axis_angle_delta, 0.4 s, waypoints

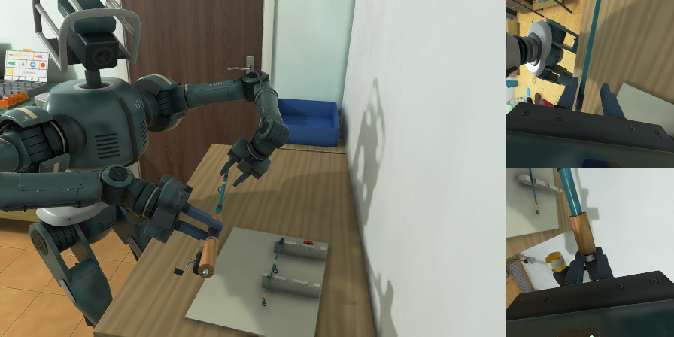R 551 -177 253, 86 34 -39, 27 35 90, 21. L 368 154 179, -64 -2 -77, 73 29 -62, 40. Base. Camera 932 -688 699, -45 78 -44, 86 51 3

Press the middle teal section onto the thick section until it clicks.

right position: 0.0 0.0 0.1; rotation: -0.24 -0.66 -0.72 0.2; gripper: 0.0
left position: 0.8 0.1 0.8; gripper: 3.0
base: 0.0 0.0 0.0
